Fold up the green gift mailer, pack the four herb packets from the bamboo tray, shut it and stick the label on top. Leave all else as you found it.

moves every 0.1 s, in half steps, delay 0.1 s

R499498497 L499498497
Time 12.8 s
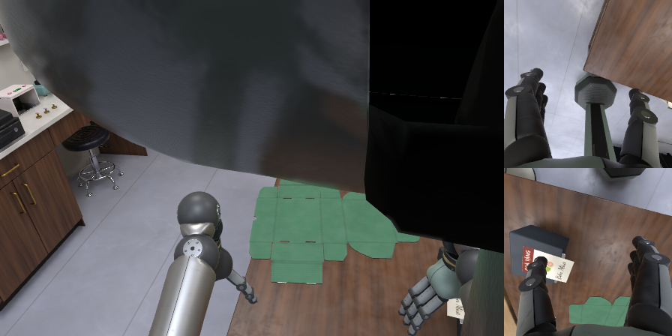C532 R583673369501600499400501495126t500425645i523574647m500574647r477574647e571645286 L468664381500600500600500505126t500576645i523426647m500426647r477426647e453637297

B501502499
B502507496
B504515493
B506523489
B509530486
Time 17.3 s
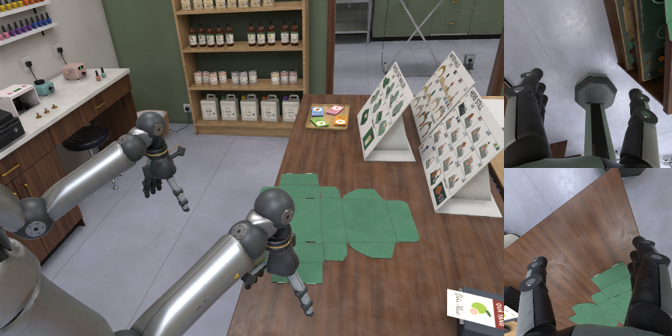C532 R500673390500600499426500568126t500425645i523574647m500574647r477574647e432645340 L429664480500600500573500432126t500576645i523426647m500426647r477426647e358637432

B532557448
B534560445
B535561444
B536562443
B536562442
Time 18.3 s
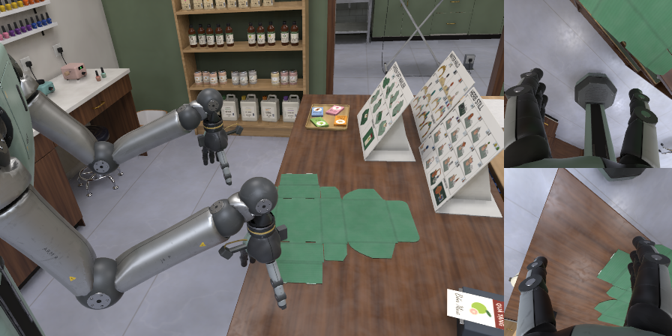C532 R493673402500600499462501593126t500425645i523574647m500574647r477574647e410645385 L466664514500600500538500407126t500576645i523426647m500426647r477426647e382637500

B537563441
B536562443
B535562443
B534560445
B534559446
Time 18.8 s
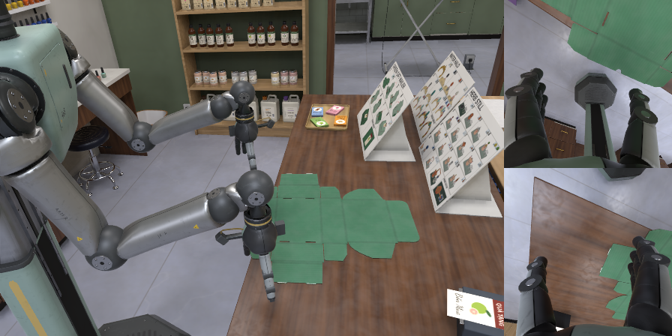C532 R491673408499600499483501599126t500425645i523574647m500574647r477574647e407645410 L490664524500600500516500401126t500576645i523426647m500426647r477426647e405637529

B532556449
B530554450
B529551452
B527548455
B526547457
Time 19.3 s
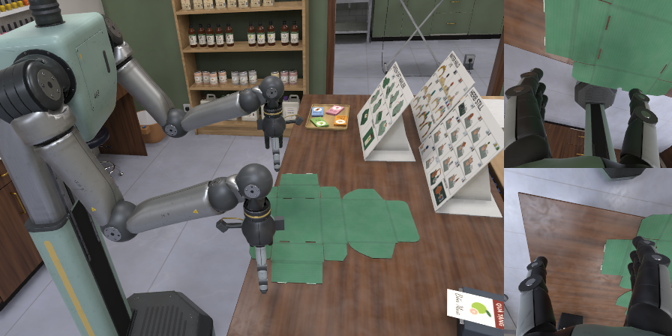C532 R491673414499600499502501600126t500425645i523574647m500574647r477574647e409645432 L511664528500600500498500400126t500576645i523426647m500426647r477426647e429637549

B525545460
B523541463
B520538466
B518534469
B516530472
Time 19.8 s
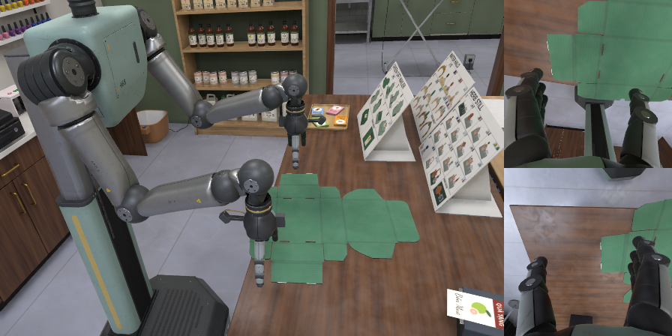C532 R492673419499600499516501599126t500425645i523574647m500574647r477574647e413645447 L528664529500600500484500401126t500576645i523426647m500426647r477426647e448637561

B514526476
B512522480
B510518483
B508514487
B505510491
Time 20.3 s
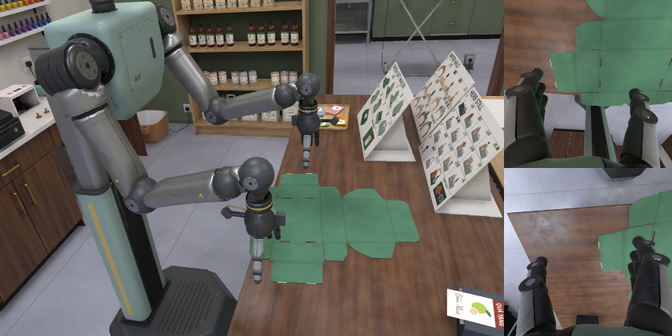C532 R493673421499600500523501597126t500425645i523574647m500574647r477574647e416645455 L536664527500600500477500403126t500576645i523426647m500426647r477426647e460637565

B503506495
hold
hold
hold
R500504500 L497504501
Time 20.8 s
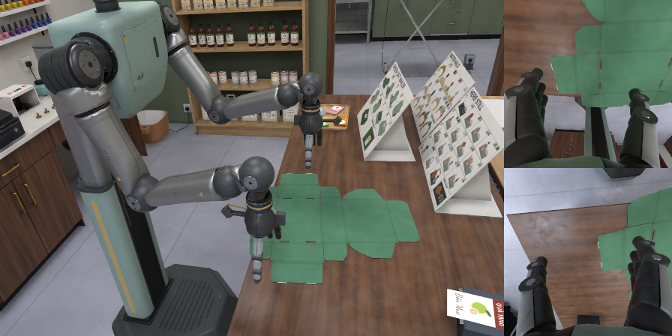C532 R493673421499600500524501597126t500425645i523574647m500574647r477574647e416645456 L537664527500600500476500403126t500576645i523426647m500426647r477426647e461637566

R499514502e504516498 L499516502e504514498
R498530503e504534498 L499530502e504532498
R499542502e503542499 L499542502e504542498
R500550500e500542500 L499550502e499542497
R497548501e500540500 L497548501e499540497
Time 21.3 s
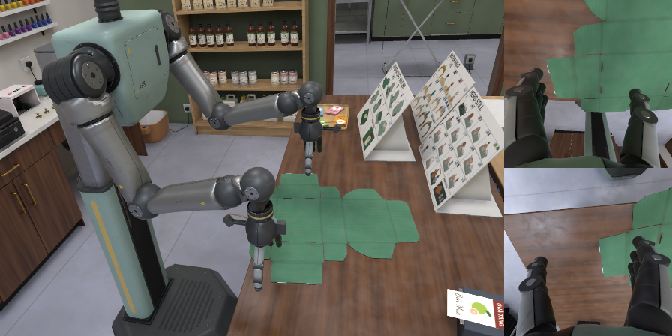C532 R493683421499600500524501597126t500425645i523574647m500574647r477574647e416654456 L537674527500600500476500403126t500576645i523426647m500426647r477426647e461646566

R496542502e500540500 L497542501e501538498
R499536502e503540499 L499538502e503538499
R499536502e506540499 L499536502e504538498
R499536502e504540498 L499536502e504538498
R497538501e504540498 L497538501e503540499
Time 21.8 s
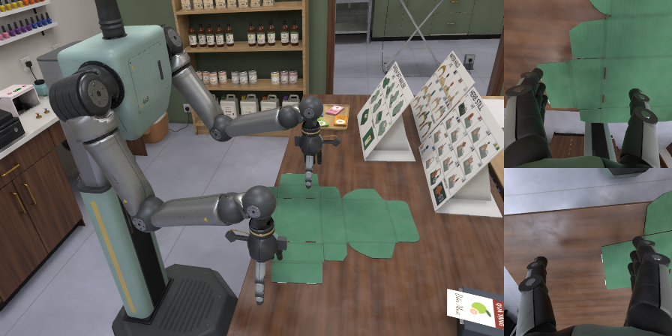C532 R493694421499600500524501597126t500425645i523574647m500574647r477574647e416665456 L537685527500600500476500403126t500576645i523426647m500426647r477426647e461657566

R497538501e503540499 L497540501e503540499
R499534502e504540498 L499534502e504538498
R499522502e507534497 L499522502e507532497
L499508502
hold
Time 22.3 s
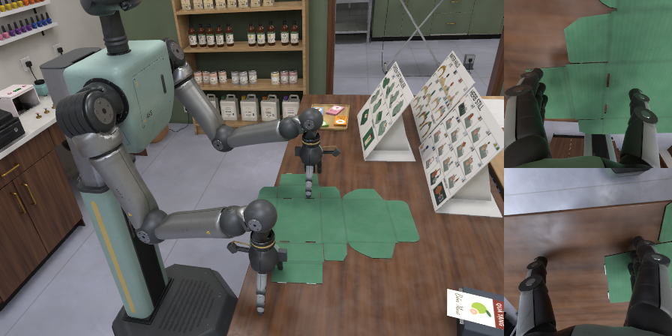C532 R493702421499600500524501597126t500425645i523574647m500574647r477574647e416674456 L537693527500600500476500403126t500576645i523426647m500426647r477426647e461666566

hold
hold
hold
R499500502
L501496498501504498500
L508488495504510493500
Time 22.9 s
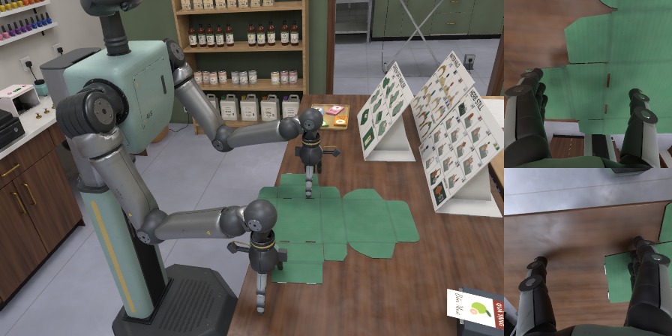C532 R493702421499600500524501597126t500425645i523574647m500574647r477574647e416674456 L537693527500600500475500403126t500576645i523426647m500426647r477426647e461666566

L515476491506518487500
L521466485509528482500
L528456477512538477500
L533446469518548471500
L534438460523556467500
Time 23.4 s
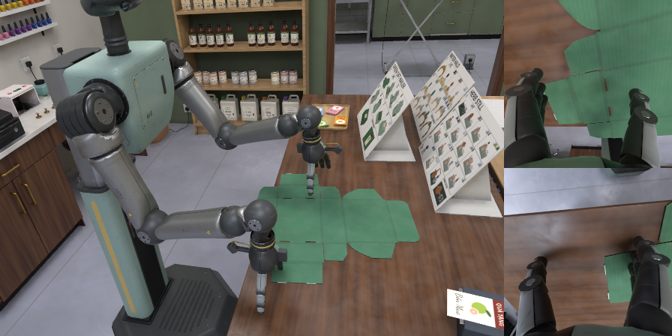C532 R493702421499600500524501597126t500425645i523574647m500574647r477574647e416674456 L544684522518598507452514413126t500576645i523426647m500426647r477426647e467662568

L532428452527564465500
L528424444532572461500
L519424436539576460500
L509428428546582460500
L495436424553588460500e541464514
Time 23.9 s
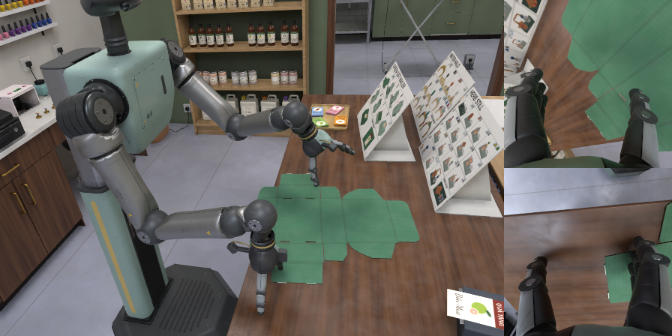C532 R493702421499600500524501597126t500425645i523574647m500574647r477574647e416674456 L552664507557581511424558470126t500576645i523426647m500426647r477426647e478654572

L481450425561590463500
L467468428567592464500
L461490438572590467500
L464512452570586471500
L477526465558580479500e548428540
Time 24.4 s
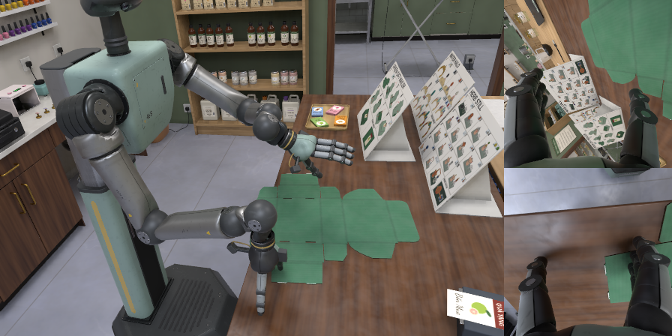C532 R493702421499600500524501597126t500425645i523574647m500574647r477574647e416674456 L546655487584554490465566567126t500576645i523426647m500426647r477426647e490640579

L494532480539568494500e546420540
L505528496523552505500e538420545
L509526512518542513500e532420543
L506524528517534518500e527420540
L506524544518530521500e520420543
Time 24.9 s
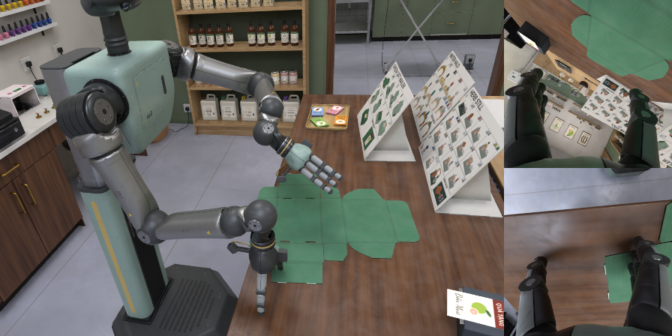C532 R493702421499600500524501597126t500425645i523574647m500574647r477574647e416674456 L545664484573559464512541591126t500576645i523426647m500426647r477426647e500618590

L505522560518526523500e514420546
L503520570519518526500e510426541
L499516577518514528500e503432540
L496514582516510527500e499434539
L493508583515506526500e497438538
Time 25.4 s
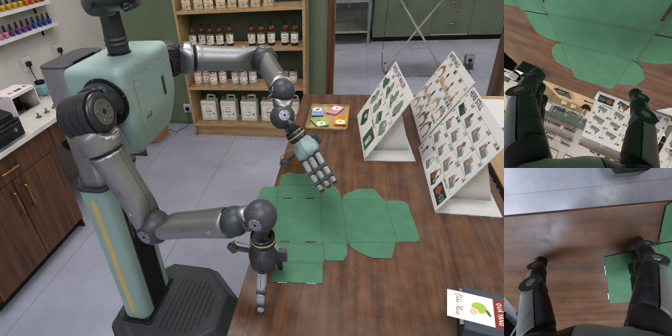C532 R493702421499600500524501597126t500425645i523574647m500574647r477574647e416674456 L546671502550579464522528593126t500576645i523426647m500426647r477426647e502598603

L492502577513504525500e494450532
Re502498497 L490500574513502525500e493454526
L489498566510498522500e493458519
L488494556507498519500e492470521
L488494549507498516500e493476515
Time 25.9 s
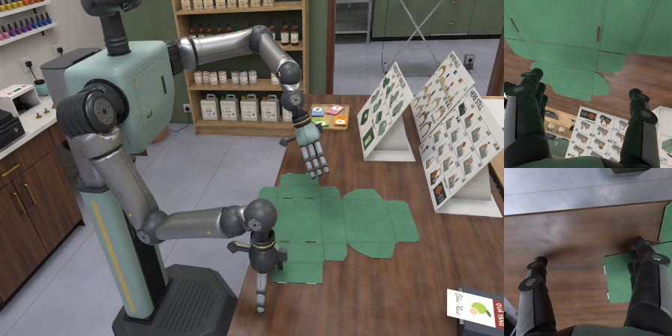C532 R493702421499600500524501597126t500425645i523574647m500574647r477574647e416674456 L543672521532590472519523596126t500576645i523426647m500426647r477426647e500588610

L490494539504498512500e495478508
L491496525504498509500e497488505
L493496515503498507500e499494502
hold
hold
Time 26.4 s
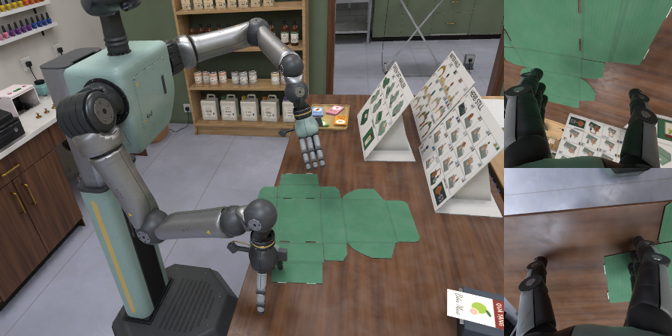C532 R493702421499600500524501597126t500425645i523574647m500574647r477574647e416674456 L541671530523595476515521597126t500576645i523426647m500426647r477426647e498583614

hold
hold
hold
hold
L496496500
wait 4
R503496499498500499500
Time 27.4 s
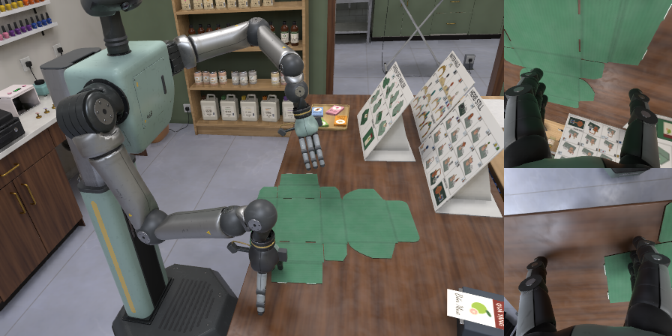C532 R493702421499600500524501597126t500425645i523574647m500574647r477574647e416674456 L541671530523595477515520597126t500576645i523426647m500426647r477426647e498583613

R512490500495498497500
R521480501490496496500
R531472503487494494500
R542466505482492491500e520490487
R550458507480492487500e524488484
